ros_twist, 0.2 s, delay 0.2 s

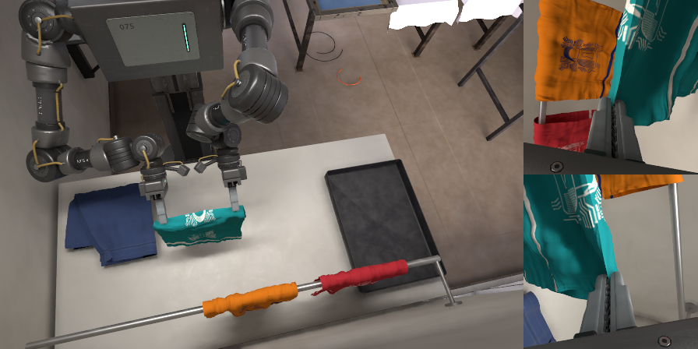R 553 -66 1133, 82 0 -57, 57 0 82, 2. L 552 140 1133, 82 0 -57, -57 0 -82, 2. Base. Camera 865 91 2089, -38 14 -91, 20 98 7

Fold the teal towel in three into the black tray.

right_twist: {linear: {x: 0.000, y: 0.000, z: 0.000}, angular: {x: 0.00, y: 0.00, z: 0.00}}
right_gripper: {position: 0.004}
left_twist: {linear: {x: 0.000, y: 0.000, z: 0.000}, angular: {x: 0.00, y: 0.00, z: 0.00}}
left_gripper: {position: 0.000}
cmd_vel: {linear: {x: -0.002, y: 0.000}, angular: {z: 0.01}}
